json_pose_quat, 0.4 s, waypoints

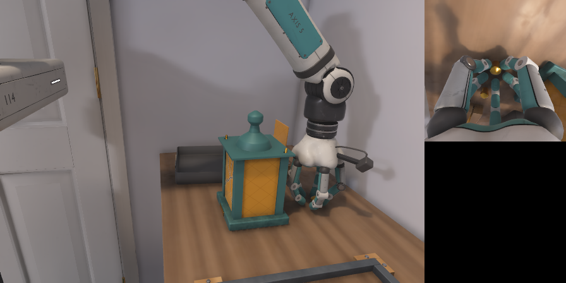R 694 15 19, 0 0 -100, -87 50 0, 30, tips 0 -25 147, 25 -6 147, 14 18 146, -12 18 146, -21 -7 146. Base. Camera 369 -463 342, 19 92 -34, 98 -19 1
{"arm": {"position": [0.694, 0.015, 0.019], "rotation": [0.001, 0.502, -0.865, -0.001], "gripper": 0.030, "thumb": [0.000, -0.025, 0.147], "index": [0.025, -0.006, 0.147], "middle": [0.014, 0.018, 0.146], "ring": [-0.012, 0.018, 0.146], "little": [-0.021, -0.007, 0.146]}, "base": [0.000, 0.000, 0.000]}

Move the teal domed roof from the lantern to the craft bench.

{"arm": {"position": [0.694, 0.014, 0.097], "gripper": 0.031, "thumb": [0.000, -0.023, 0.146], "index": [0.023, -0.008, 0.146], "middle": [0.014, 0.019, 0.146], "ring": [-0.014, 0.019, 0.147], "little": [-0.022, -0.008, 0.147]}}
